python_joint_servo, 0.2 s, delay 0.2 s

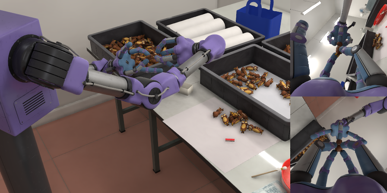R joints 46 15 50 130 -132 -35, 701 -177 277, -5 94 -34, 5 34 94, 22, tips 0 -20 179, 21 1 179, 0 21 178, -20 0 179. L joints 39 -9 32 140 -100 -26, 692 -102 251, 13 -92 38, -80 -32 -51, 12, tips 0 16 179, 122 0 174, 0 -16 179, -122 0 174. Camera -514 -986 1039, 66 50 -56, 56 -82 -7
right.servo_j([0.808, 0.262, 0.870, 2.266, -2.303, -0.620])
right.gripper.move(0.022)
right.move_thumb(0.000, -0.020, 0.179)
right.move_index(0.021, 0.001, 0.179)
right.move_middle(0.000, 0.021, 0.178)
right.move_ring(-0.020, 0.000, 0.179)
left.servo_j([0.678, -0.158, 0.553, 2.438, -1.747, -0.454])
left.gripper.move(0.012)
left.move_thumb(0.000, 0.016, 0.179)
left.move_index(0.122, 0.000, 0.174)
left.move_middle(0.000, -0.016, 0.179)
left.move_ring(-0.122, 0.000, 0.174)

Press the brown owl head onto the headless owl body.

right.servo_j([0.781, 0.251, 0.899, 2.251, -2.261, -0.607])
right.gripper.move(0.006)
right.move_thumb(0.000, 0.005, 0.163)
right.move_index(-0.014, 0.000, 0.155)
right.move_middle(0.000, -0.012, 0.155)
right.move_ring(0.015, -0.001, 0.154)
left.servo_j([0.678, -0.158, 0.551, 2.438, -1.747, -0.454])
left.gripper.move(0.001)
left.move_thumb(0.000, -0.009, 0.163)
left.move_index(0.118, 0.000, 0.176)
left.move_middle(0.001, 0.020, 0.152)
left.move_ring(-0.118, 0.000, 0.176)
